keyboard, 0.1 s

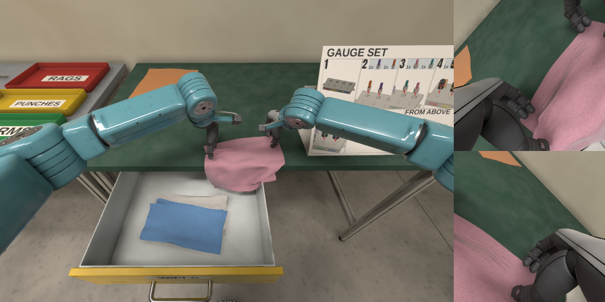R 144 446 445, 0 100 0, -4 0 100, 34, tips 15 22 125, 21 71 125, 4 71 125. L -46 439 394, -1 96 -27, -3 -27 -96, 46, tips 15 -16 124, 21 -76 126, 4 -77 125. Base. Head 0 49. Camera 1312, 0 75 66, 100 0 0

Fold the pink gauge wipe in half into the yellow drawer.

-
